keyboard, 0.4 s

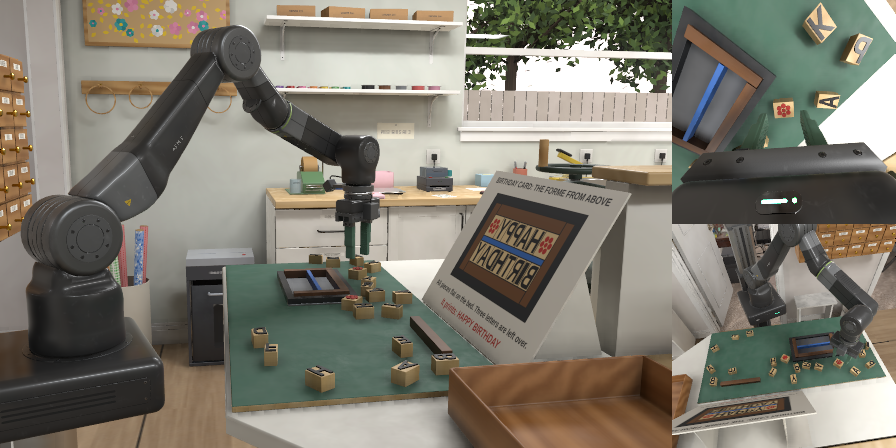R 50 284 1393, 0 100 0, 60 0 80, 46. Camera 355, 0 16 99, 100 0 0

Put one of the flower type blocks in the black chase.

> d1 f25
